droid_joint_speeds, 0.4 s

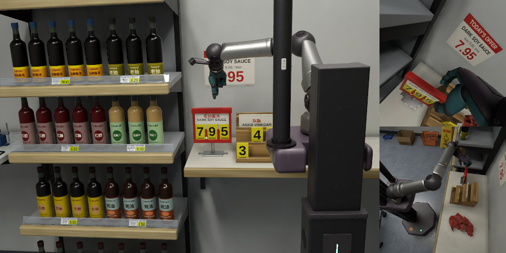R joints -1 63 79 78 -101 80 84, 588 353 299, 6 -1 -100, 100 -6 6, 47, tips 15 15 124, 22 78 125, 6 78 125, -10 40 62, -22 40 56. Torso joints 792. Camera -1272 354 656, 96 6 -26, 5 -100 -4

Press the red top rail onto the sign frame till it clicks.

[0.23, -0.19, 0.17, 0.56, 0.11, 0.11, 0.33, 0.50, 0.000, 0.000, 0.000, 0.000, 0.000, 0.000, 0.000, 0.000, 0.000, 0.000, -0.001, 0.004, -0.001, 0.000, 0.004, 0.000]
